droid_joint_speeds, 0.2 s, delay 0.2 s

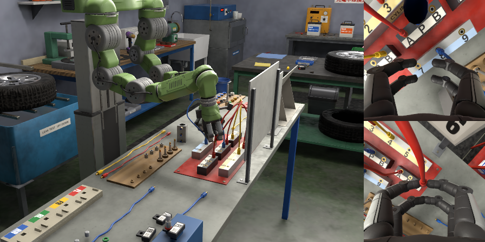R joints 4 4 62 48 57 -135 102, 589 -201 157, 13 11 -99, 61 -79 -1, 9, tips 18 -13 131, 18 12 131, -18 6 129, -18 -4 130. L joints -17 -33 81 54 41 -112 104, 468 58 76, 14 -12 -98, -65 -76 0, 26, tips 19 21 131, 18 -22 130, -18 -21 130, -18 22 131. Torso joints 799. Base. Camera 1088 -1479 720, -42 84 -34, 89 45 1

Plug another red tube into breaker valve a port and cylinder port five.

[0.00, 0.01, -0.02, -0.01, -0.01, 0.01, -0.01, 1.00, 0.000, 0.000, 0.000, 0.000, 0.000, 0.000, 0.000, 0.000, 0.000, 0.000, 0.000, 0.000, 0.00, -0.01, 0.00, 0.01, 0.00, 0.00, 0.00, 0.78, 0.000, 0.000, 0.000, 0.000, 0.000, 0.000, 0.000, 0.000, 0.000, 0.000, 0.000, 0.000, 0.000, 0.000, 0.000, 0.00]
